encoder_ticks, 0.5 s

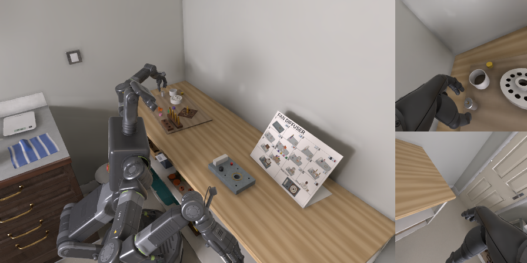R joints 119 111 -72 114 -109 97 -141, 299 -602 184, 0 0 -100, 70 -72 0, 96, tips 15 -12 123, 21 106 124, 4 106 125, -13 107 122, -28 104 102. L joints 100 94 -79 50 81 -61 4, 340 844 78, 0 0 -100, -67 -74 0, 51, tips 15 -14 124, 24 -80 125, 6 -79 125, -10 -40 66, -21 -39 60. Torso joints 162. Base. Camera 90 -1040 1033, 22 78 -59, 96 -28 -1
3403,3315,1229,3340,810,3154,446,96,15,-12,123,21,106,124,4,106,125,-13,107,122,-28,104,102,3188,3120,1151,2617,2969,1353,2090,51,15,-14,124,24,-80,125,6,-79,125,-10,-40,66,-21,-39,60,162,0,0,2048

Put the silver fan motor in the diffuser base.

3403,3315,1229,3340,810,3154,446,96,15,-12,123,21,106,124,4,106,125,-13,107,122,-28,104,102,3152,3126,1104,2622,3021,1416,2099,33,15,-23,124,24,-70,125,6,-69,125,-10,-40,66,-22,-39,60,162,0,0,2048
